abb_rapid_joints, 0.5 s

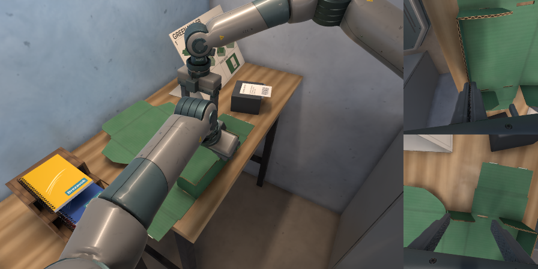R joints 114 24 -126 76 -62 71 -50, 724 -202 77, 3 0 -100, -100 0 -3, 91. L joints 91 19 -90 100 -85 62 -11, 578 -108 61, 1 -48 -88, 100 -2 2, 3. Torso joints 621. Base. Camera 353 309 574, 43 -60 -67, -83 -56 -3
T_ROB_R: MoveAbsJ [114.3,24.0,-126.5,75.6,-61.8,71.0,-49.5], vmax, fine, tool0;
T_ROB_R: g_MoveTo 91.0;
T_ROB_L: MoveAbsJ [91.1,18.5,-89.5,99.5,-84.6,62.1,-11.4], vmax, fine, tool0;
T_ROB_L: g_MoveTo 2.6;
Set_torso [620.9];
Set_base [0.0,0.0,0.0];

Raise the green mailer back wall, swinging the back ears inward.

T_ROB_R: MoveAbsJ [116.4,29.2,-123.9,88.5,-65.5,72.0,-41.2], vmax, fine, tool0;
T_ROB_R: g_MoveTo 78.1;
T_ROB_L: MoveAbsJ [90.4,18.2,-90.2,98.8,-84.8,62.1,-10.6], vmax, fine, tool0;
T_ROB_L: g_MoveTo 0.1;
Set_torso [619.5];
Set_base [-0.2,0.0,0.0];
